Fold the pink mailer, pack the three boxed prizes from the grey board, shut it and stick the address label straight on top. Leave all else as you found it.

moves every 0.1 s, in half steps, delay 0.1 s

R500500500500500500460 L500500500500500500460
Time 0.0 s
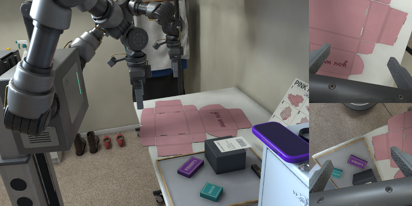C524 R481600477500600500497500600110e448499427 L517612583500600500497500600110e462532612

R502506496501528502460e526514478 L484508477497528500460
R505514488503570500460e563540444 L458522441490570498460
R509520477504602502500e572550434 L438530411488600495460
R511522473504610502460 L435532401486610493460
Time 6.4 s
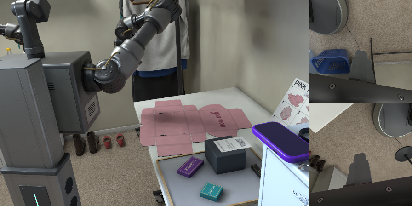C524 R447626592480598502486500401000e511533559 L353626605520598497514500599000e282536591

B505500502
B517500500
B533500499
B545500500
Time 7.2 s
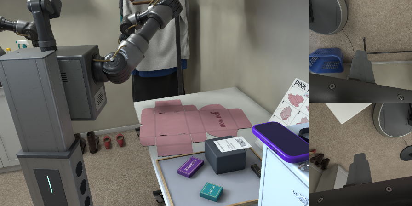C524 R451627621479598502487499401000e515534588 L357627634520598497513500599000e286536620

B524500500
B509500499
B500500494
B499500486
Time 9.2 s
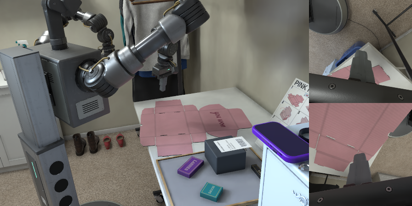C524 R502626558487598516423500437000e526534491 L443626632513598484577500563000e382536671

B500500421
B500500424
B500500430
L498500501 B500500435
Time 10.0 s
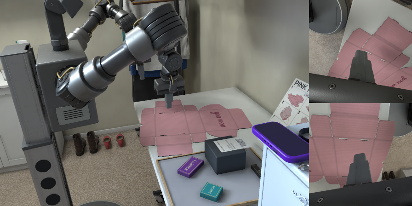C524 R505626514494598520404500471000e502534442 L478626605506598480596500529000e436536664

R500500503 L498500501 B500500469
B500500477
B500500486
R500498503 L498500504 B500500495
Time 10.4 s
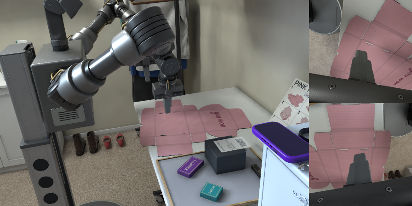C524 R504626506495598520402500478000e495534435 L483626598504598480598500522000e446536660

hold
L498500501
R500500500
hold
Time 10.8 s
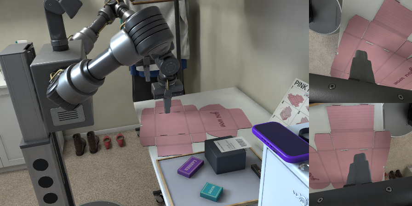C524 R504626506495598520402500478000e495533435 L483626599504598480598500522000e446536660

hold
hold
hold
R500496500 L500496500
R500486500e500486500 L500484500e500486500
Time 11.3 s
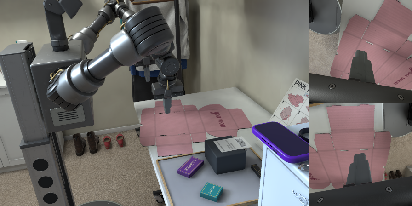C524 R504626506495598520402500478000e495533435 L483626598504598480598500522000e445536660

R500468500e500468500 L500468500e500468500
R500454500e500454500 L500454500e500454500
R497444500e496448498 L498444501e497448500
R497444500e496450498 L500444500e497450500
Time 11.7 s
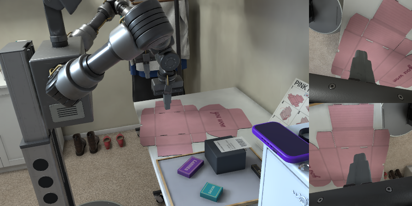C524 R504619506495598520402500478000e495526435 L483619598504598480598500522000e445528660

R500448500e497452500 L500448500e497452500
R500456500e500456500 L499458498e500456500
R500458500e500456500 L500458500e500456500
R500460500e501458502 L500460500e503458500
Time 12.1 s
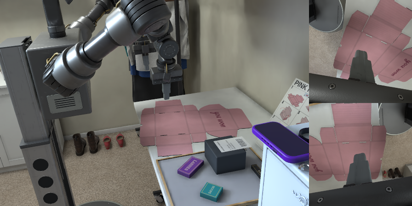C524 R504609506495598520402500478000e494516435 L483609598505598480598500522000e445519660

R500458500e501456502 L500456500e500456500
R500460500e503460500 L499460498e503458500
R500470500e507466502 L500472500e506466500
hold
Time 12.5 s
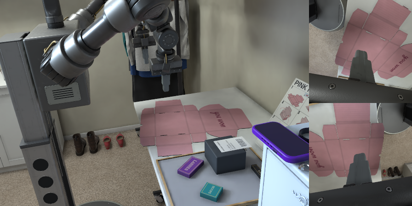C524 R504601506495598520402500478000e495508435 L483601598505598480598500522000e445511660

hold
L500500500
R500498500
hold
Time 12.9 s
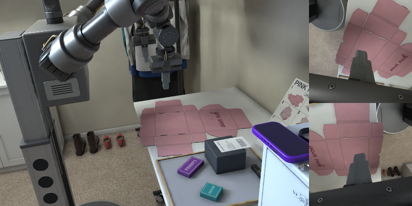C524 R504600506495598520402500478000e495508435 L483600598504598480598500522000e446510660

R499500498 L500500500
R489532499497504500500 L522526505503502500500
R474578501492508499500 L557562512507506499500
R464612501487512500500e551548564 L581590516511510501500
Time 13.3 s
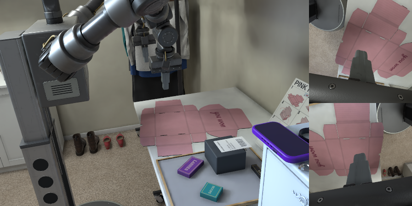C524 R502604506496598519402500480000e499511438 L485603599504598481598500521000e450513658

R464622501486514499500e554556577 L589600519511512501500
R462622501486514499500e555570581 L589600519511512501500
R456618500487512497500e556600573 L586598519510510499500e572574455
R456616498487512497500e551612573 L585596517512510498500e566580455
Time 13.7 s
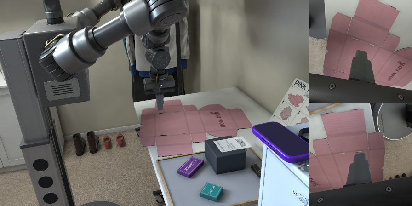C524 R495628506497600509401498489000e510525453 L503623602502599488599500513000e466526649

R459618498487514497500e540618576 L585598517513510500500
R467612499489512496500e530622561 L588598518511512501500e559590445
R474600501492508496500e519612544 L588598518511512501500e554590439
R484566500496504498500 L573594515510510499500e543590443
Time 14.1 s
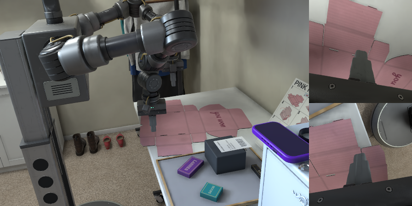C524 R487651506500600501400500497000e517549465 L520642606500600495600500506000e478543638

R492530499 L556586511509506498500e533586452
L531558505
L513528503502502499500
hold
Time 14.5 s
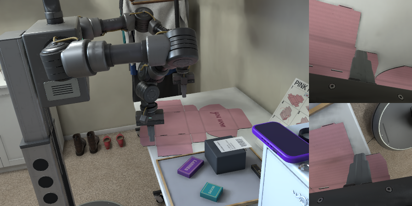C524 R486658506500600500400500498000e517553467 L530657607500600500600500502000e482555631

hold
hold
hold
R500526500e502532496 L502526499
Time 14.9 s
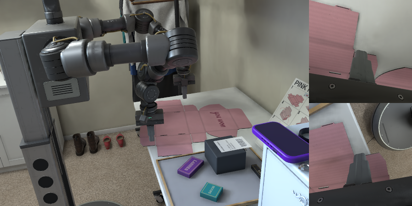C524 R486658506500600500400500498000e517553467 L530657607500600500600500501000e482555631

R500548500e498568486 L500548500
R500548500e498566486 L500550500
R502530499500502500500 L503528500
R500518500 L502516499
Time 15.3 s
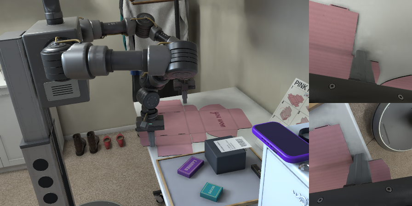C524 R486665506500600500400500499000e517563464 L530665607500600500600500501000e483561629

R498514501 L497514500
R498508501 L498508501
hold
hold
